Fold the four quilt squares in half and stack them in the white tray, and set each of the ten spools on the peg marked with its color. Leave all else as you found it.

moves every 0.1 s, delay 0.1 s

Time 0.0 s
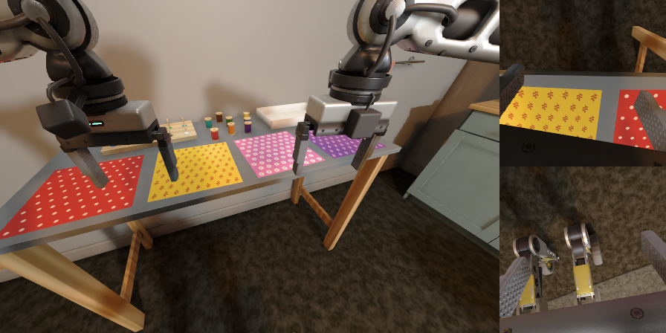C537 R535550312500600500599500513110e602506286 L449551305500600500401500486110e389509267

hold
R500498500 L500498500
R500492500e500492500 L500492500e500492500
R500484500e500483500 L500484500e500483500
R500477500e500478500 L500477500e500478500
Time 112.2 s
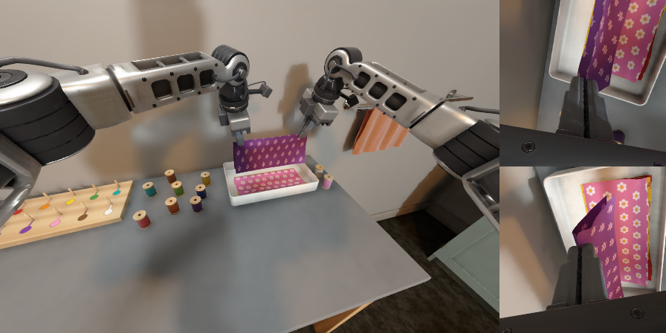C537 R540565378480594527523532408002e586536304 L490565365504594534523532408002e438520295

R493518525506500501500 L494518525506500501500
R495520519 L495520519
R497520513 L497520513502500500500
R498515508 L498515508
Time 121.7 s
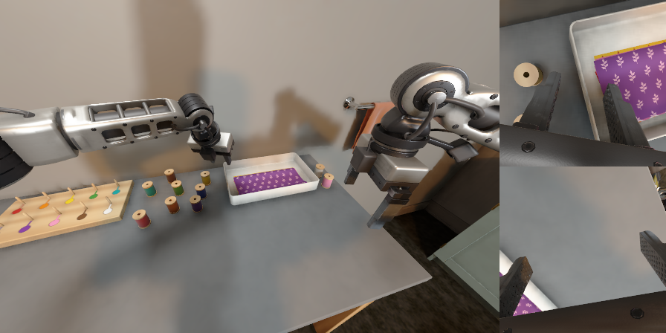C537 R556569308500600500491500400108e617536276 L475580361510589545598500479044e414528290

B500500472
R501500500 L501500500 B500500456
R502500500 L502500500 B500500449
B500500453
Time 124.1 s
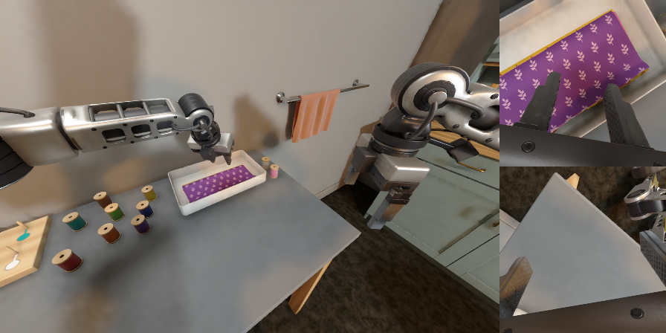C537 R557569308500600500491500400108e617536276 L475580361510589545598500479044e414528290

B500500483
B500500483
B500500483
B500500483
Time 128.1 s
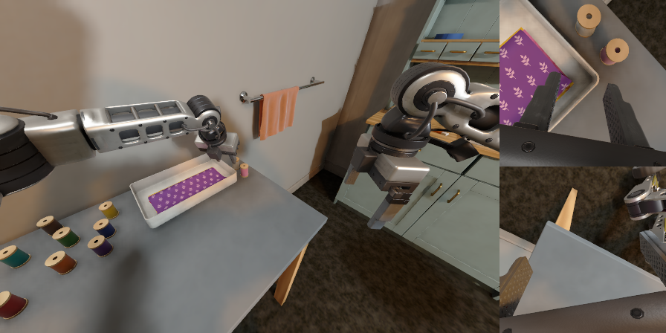C537 R557569308500600500491500400108e617536276 L482583367513588546596500473044e421530293

L520508519502505500500
L520507519502505500500
L520508518502505500500
L518510517502504499500
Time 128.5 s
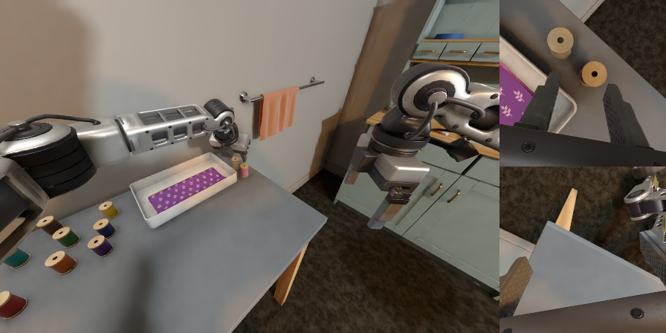C537 R556569308500600500491500400108e617536276 L490586375516587546594500467044e432534296

L513512512501503499500
L507514507
L503511504
L501508501
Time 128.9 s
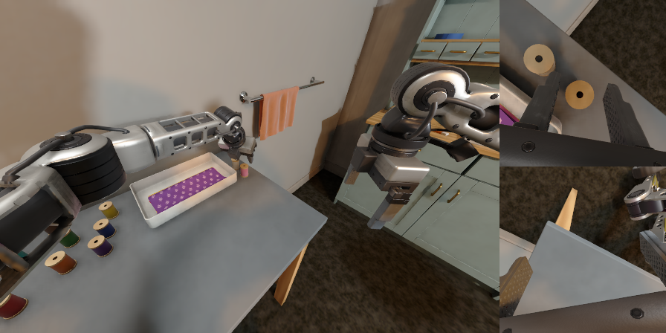C537 R556569308500600500491500400108e617536276 L494592379518587546593500464044e439538296

L500504500
hold
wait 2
L500500500
L500502500
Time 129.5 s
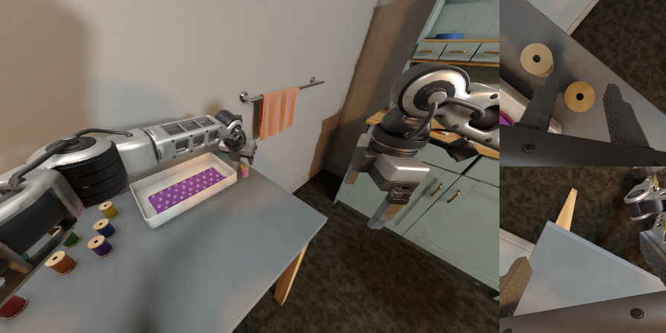C537 R557569308500600500491500400108e617536276 L494593378518587547593500464044e439539296

L500504500
L500505500
L500506500
L500506500
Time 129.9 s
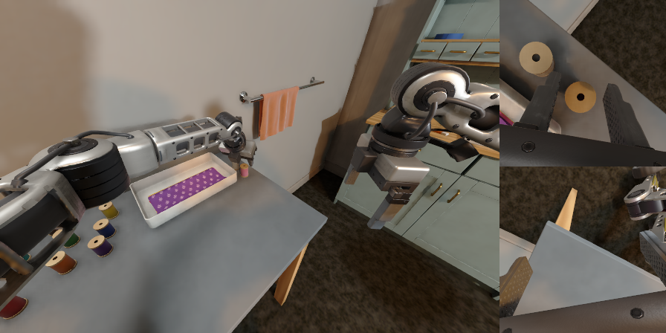C537 R557569308500600500491500400108e617536276 L494595378518587547593500464044e439540296

L500506500500501500500
L500505500
L500505500
L500506500
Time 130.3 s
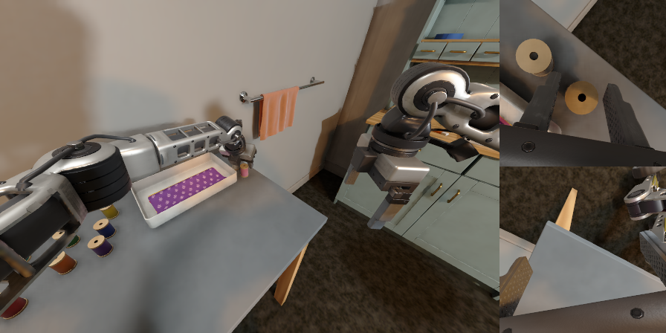C537 R557569308500600500491500400108e617536276 L494597379519587546593500463044e440541296

L500506500
L500506500
L500506500
L500506500
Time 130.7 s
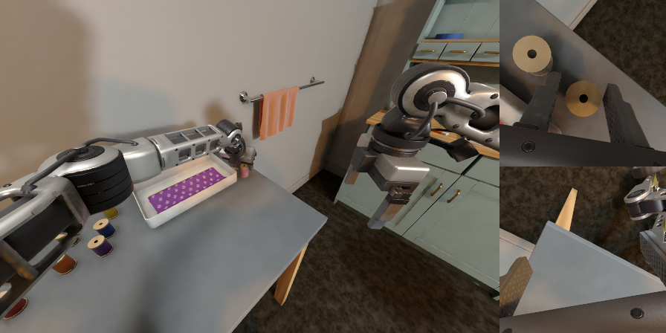C537 R557569308500600500491500400108e617536276 L494600379519587546593500463044e440542296

L500505500500500501500
L500505500
L500505500
L500505500
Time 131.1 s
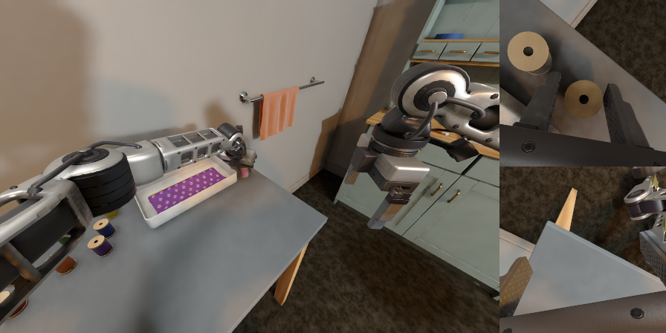C537 R556569308500600500491500400108e617536276 L494602379518587546593500463044e441544296

L500503500
hold
hold
L500500500500500500496
hold
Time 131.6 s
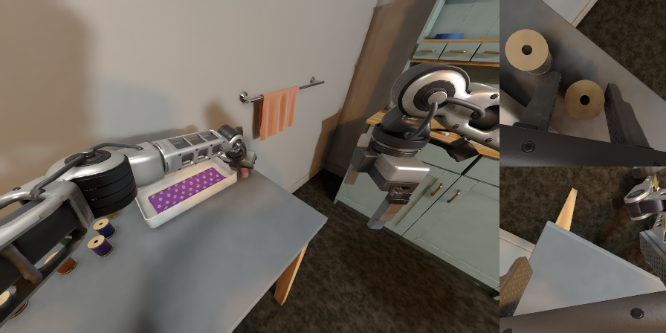C537 R556569308500600500491500400108e617536276 L494603379518587546593501463040e441544296

L500500500500500500496
hold
L500500500500500500496
hold
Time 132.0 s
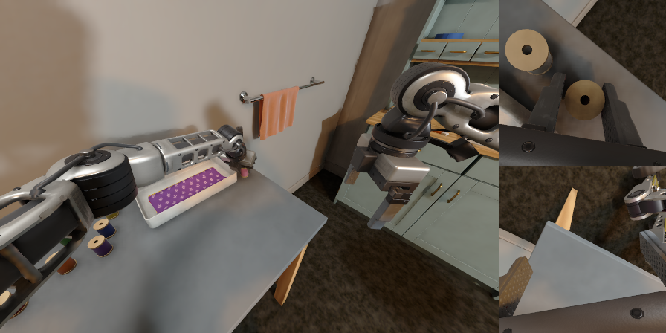C537 R556569308500600500491500400108e617536276 L494603379518587546593500463032e441544296

L500500500500500500496
L500500500
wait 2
L500495500
L500489500
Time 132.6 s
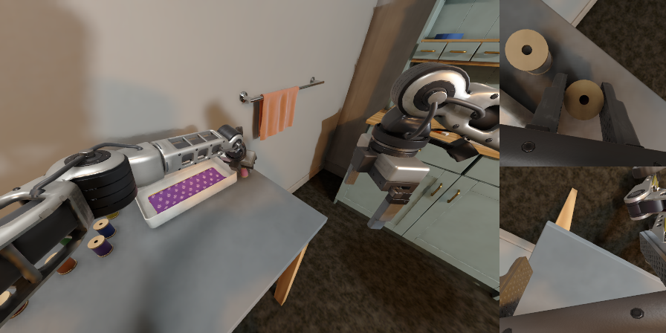C537 R557569308500600500491500400108e617536275 L494602378518587546593500463032e441544296

L499478500
L497469499
L490468494500498500500
L481473490500496500500
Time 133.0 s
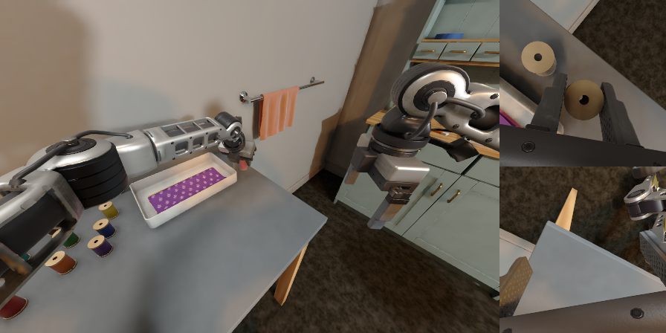C537 R556569308500600500491500400108e617536276 L491589377517587547594501465032e436537296

L470481485500494500500
L462487481500492500500
L458490480500491500500
L457491479499491500500
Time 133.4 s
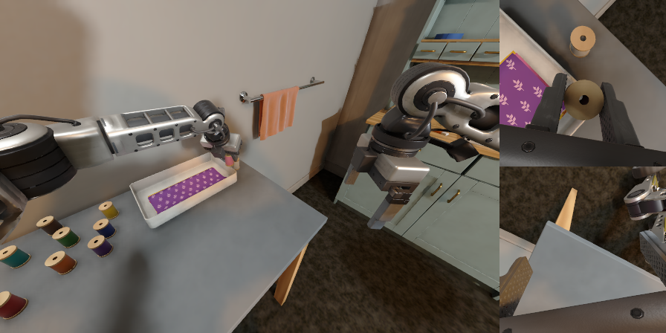C537 R557569308500600500491500400108e617536276 L474583369511586549597501477032e418532292

L458492479499491500500
L459493478499491500500
L459497475499491500500e464492478
L460499473499491500500
